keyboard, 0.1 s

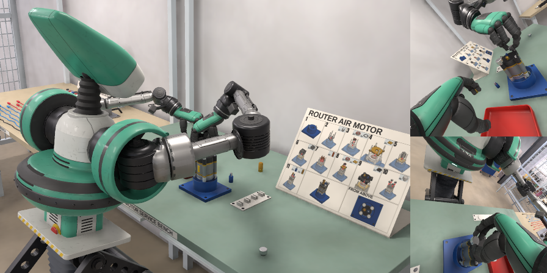R 1 569 1407, 1 100 -1, -100 1 -4, 14, tips 13 31 124, 24 61 125, 6 59 124, -10 40 64, -21 39 58. L -22 601 1601, 32 94 -13, -86 34 38, 68, tips 15 -5 125, 24 -88 125, 6 -88 125, -10 -40 66, -22 -39 60. Base. Camera 722, 0 34 94, 100 -1 0

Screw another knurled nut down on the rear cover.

R> e11 x14 thumb 0 2 -1 index 0 -1 0 middle -1 -1 0 ring 0 0 -2
